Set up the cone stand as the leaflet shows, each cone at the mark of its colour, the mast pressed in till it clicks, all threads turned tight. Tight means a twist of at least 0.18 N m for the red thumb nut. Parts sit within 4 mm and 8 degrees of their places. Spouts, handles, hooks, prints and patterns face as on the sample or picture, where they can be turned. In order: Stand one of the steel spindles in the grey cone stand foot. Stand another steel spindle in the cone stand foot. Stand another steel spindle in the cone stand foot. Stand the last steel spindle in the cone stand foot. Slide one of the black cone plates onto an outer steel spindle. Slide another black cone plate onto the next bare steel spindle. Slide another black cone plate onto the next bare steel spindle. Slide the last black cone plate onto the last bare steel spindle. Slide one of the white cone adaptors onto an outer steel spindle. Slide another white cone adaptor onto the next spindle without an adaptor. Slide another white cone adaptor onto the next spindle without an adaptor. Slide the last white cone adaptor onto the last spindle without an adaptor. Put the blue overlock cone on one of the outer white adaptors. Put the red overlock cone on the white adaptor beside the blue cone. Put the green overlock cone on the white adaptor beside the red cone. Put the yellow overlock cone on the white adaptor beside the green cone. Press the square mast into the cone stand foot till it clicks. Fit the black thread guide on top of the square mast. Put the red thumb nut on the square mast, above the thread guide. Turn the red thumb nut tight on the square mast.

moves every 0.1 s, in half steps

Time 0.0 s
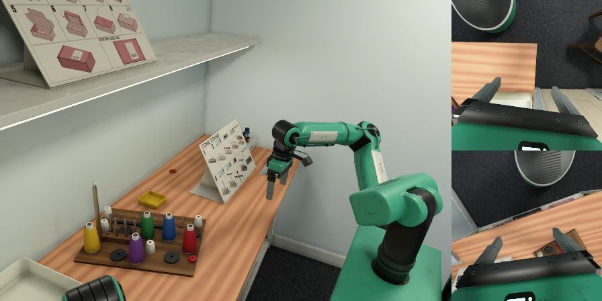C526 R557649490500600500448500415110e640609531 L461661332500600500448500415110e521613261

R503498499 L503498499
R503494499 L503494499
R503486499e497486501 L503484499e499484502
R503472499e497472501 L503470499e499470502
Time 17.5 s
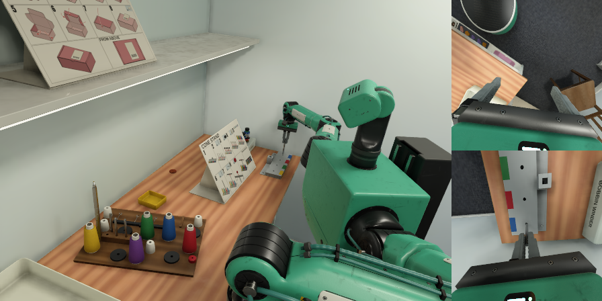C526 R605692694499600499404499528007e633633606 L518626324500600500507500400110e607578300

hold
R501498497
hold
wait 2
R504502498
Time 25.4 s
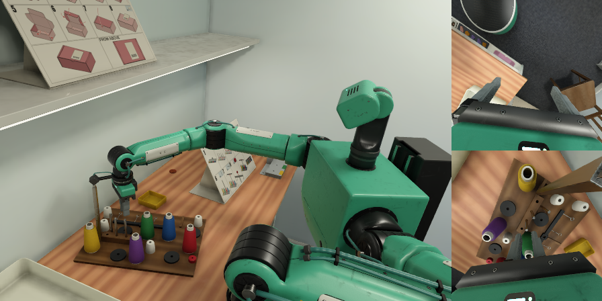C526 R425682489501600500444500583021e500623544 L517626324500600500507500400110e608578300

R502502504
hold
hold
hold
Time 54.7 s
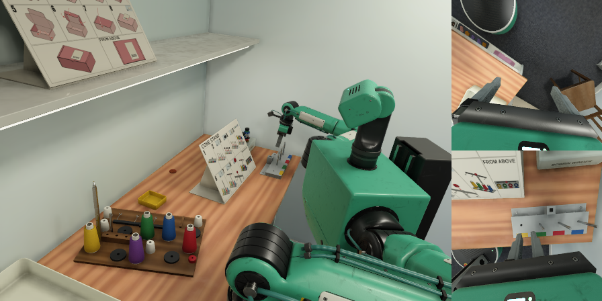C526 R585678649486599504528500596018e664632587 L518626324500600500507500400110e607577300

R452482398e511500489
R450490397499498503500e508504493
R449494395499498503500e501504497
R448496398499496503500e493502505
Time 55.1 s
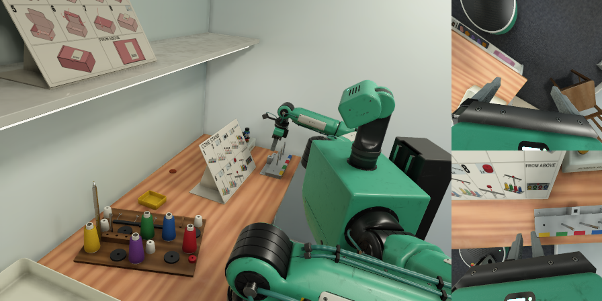C526 R575674628485599505527500596018e666633585 L518626324500600500507500400110e607577300

R444498400499496503500e486504512
R439498402e475504523
R436496405499498503500e463500532
R433496409499496503500e452498541
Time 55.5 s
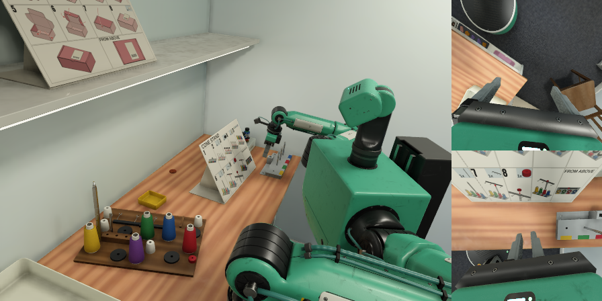C526 R561673604484599505525500597018e661633589 L518626324500600500507500400110e607577300

R430496412e442494549
R425496416499498503500e427488555
R421496418499498503500e414490559
R418496421499496503500e398488558
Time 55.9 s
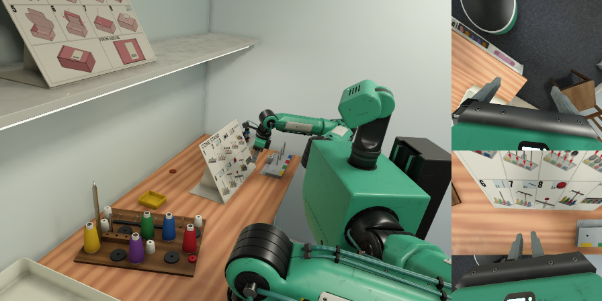C526 R547672589482598505523500597018e645631601 L518626324500600500507500400110e607577300

R418496425499496503500e384486554
R414494427499498503503e376482550
R411494430500498504500e368480541
R410494433e364482531
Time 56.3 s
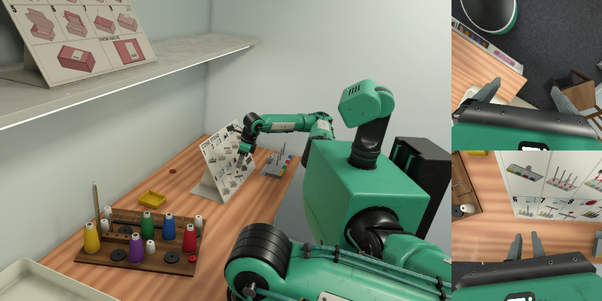C526 R526671571481598504521500598021e619627611 L517626324500600500507500400110e607577300

R409496435499496503500
R406494439
R406496439501498502500
R406494439502498504500
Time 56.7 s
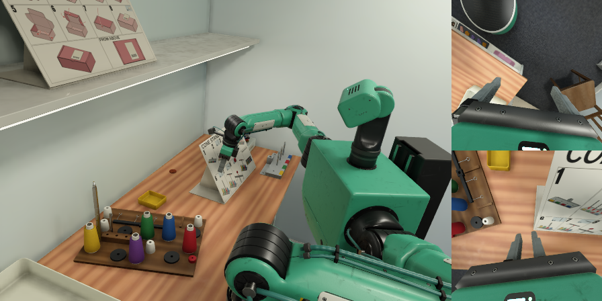C526 R506671558480598504520500598021e590623614 L517626324500600500507500400110e607577300

R404494440500496504500
R405494441
R407494441499498503500
R404494440502498504500
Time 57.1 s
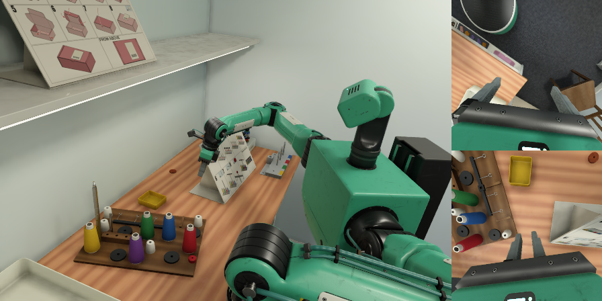C526 R486670545478598504518500598021e563620609 L517626324500600500507500400110e607577300

R405494441502496504500e392482453
R405496441
R405494441500498504500
R407494441500498504500
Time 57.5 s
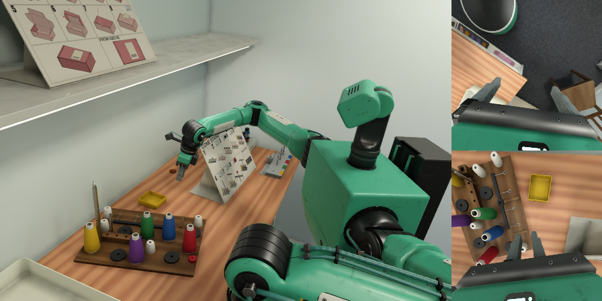C526 R465669532477597504516500599021e542617598 L517626324500600500507500400110e607578300

R405494441
R405494441501496502500
R405494441502496504500e423494428
R405496441e427490422
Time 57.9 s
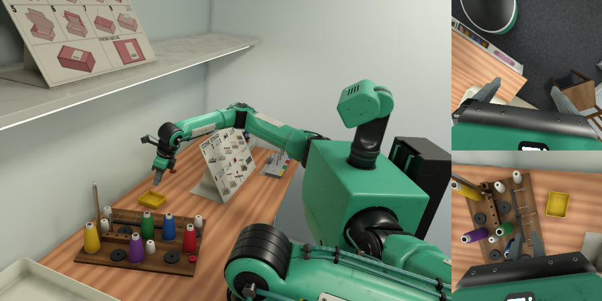C526 R445668519475597504514499599021e524616583 L517626324500600500507500400110e607578300

R405498441500498504500
R406504443
R407508445500498504500
R413514451
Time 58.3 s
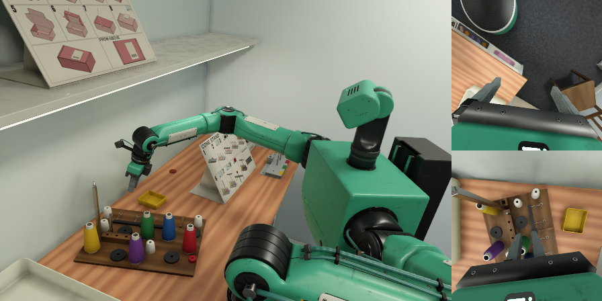C526 R424669506474596503513500599021e510616565 L517626324500600500507500400110e607578300

R424520457501498502500
R441530466501498502500
R452544472
R468548485
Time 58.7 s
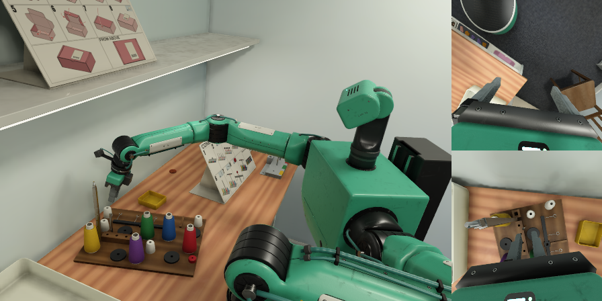C526 R411674498473596503511500599021e502620549 L517626324500600500507500400110e608578300

R485542495
R497526503
R502512504
R503502503
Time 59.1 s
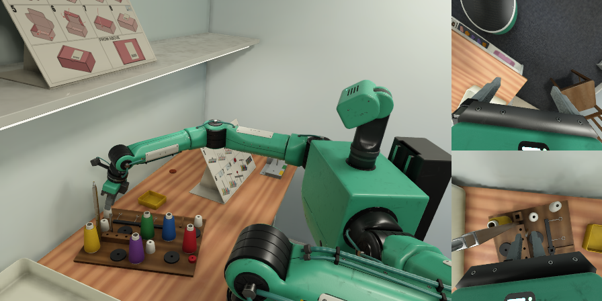C526 R408682497473596504511500599021e501623546 L517626324500600500507500400110e608578300

hold
hold
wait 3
R503498503
R504498505
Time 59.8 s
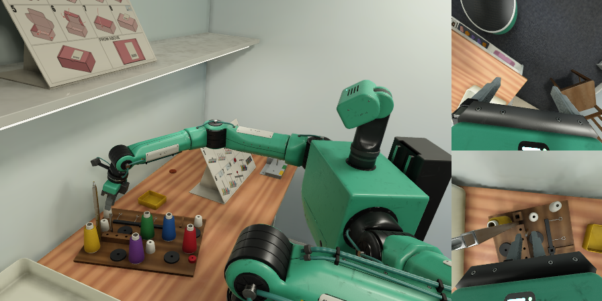C526 R408682497473596504511500599021e501623546 L517626324500600500507500400110e608578300

hold
hold
hold
R500508500
R499520498
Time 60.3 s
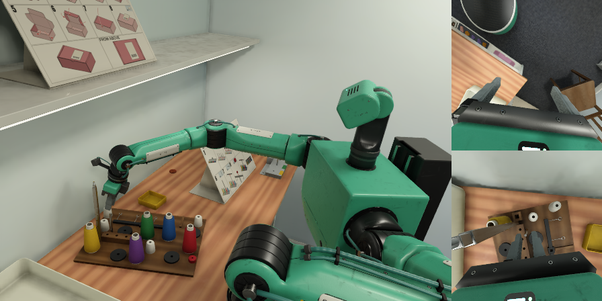C526 R408682497473596504512500599021e501624547 L517626324500600500507500400110e608578300

R501534497
R502540499
R502544499
R502540499
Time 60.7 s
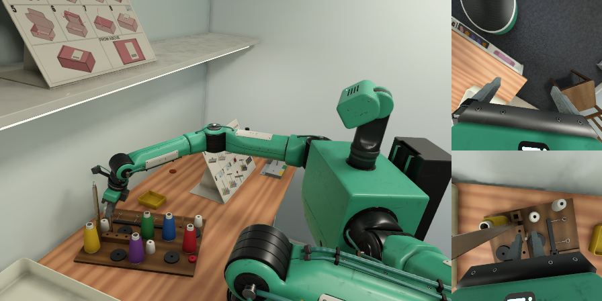C526 R408691496473596504512500599021e501628545 L517626324500600500507500400110e608578300

R503528501
R503518503
R502508504
hold
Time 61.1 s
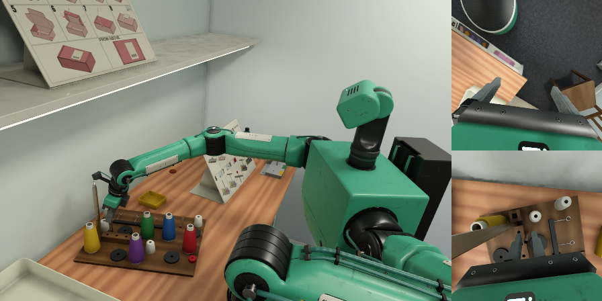C526 R408696496473596504512500599021e501630545 L517626324500600500507500400110e608578300

hold
R503498501500500500479
hold
hold
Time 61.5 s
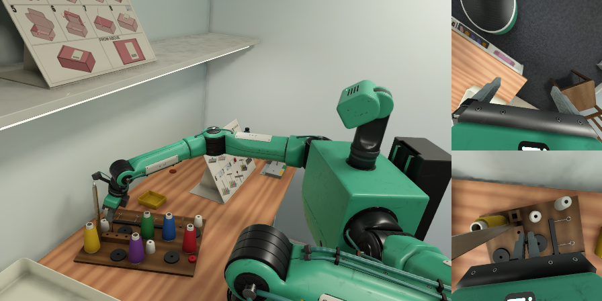C526 R408696496473596504512499599007e501630545 L517626324500600500507500400110e608578300

hold
hold
hold
R503482501
R503462501
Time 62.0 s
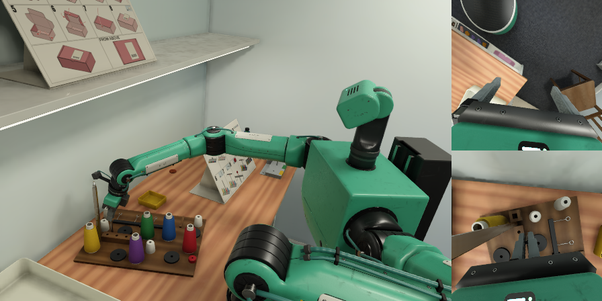C526 R408694496473596504512499599007e501630545 L517626324500600500507500400110e608578300

R503434503
R509416507
R534412521
R561426540e529456570
